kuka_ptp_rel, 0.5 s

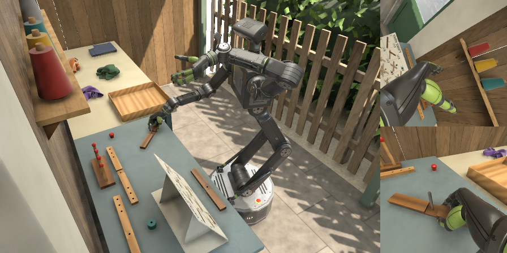R joints 30 13 -35 77 9 -50 74, 622 -82 16, 26 51 -82, 90 -44 0, 16, tips 15 26 124, 15 70 125, 6 45 63, -10 42 56, -22 42 51. L joints 5 129 30 118 -112 63 1, 487 335 648, 97 -26 -2, -24 -91 33, 96, tips 15 12 123, 21 -106 124, 4 -106 125, -13 -107 122, -28 -104 102. Torso joints 456. Base. Camera 581 1409 1151, -11 -79 -60, -99 15 -2

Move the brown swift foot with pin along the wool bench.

R: PTP_REL {A1 0.11, A2 -0.20, A3 0.09, A4 -0.56, A5 0.02, A6 0.30, A7 -0.19}
R: GRIP(1.4)
L: PTP_REL {A1 -0.16, A2 0.07, A3 0.00, A4 -0.10, A5 -0.04, A6 -0.08, A7 0.04}
